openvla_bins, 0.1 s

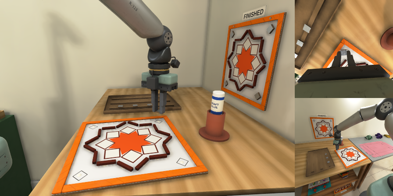R 38 37 562, 1 96 29, 78 18 -60, 18. Base. Camera 1024, -1 -96 -29

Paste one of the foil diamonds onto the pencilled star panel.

127 131 126 128 126 127 36 128 128 128
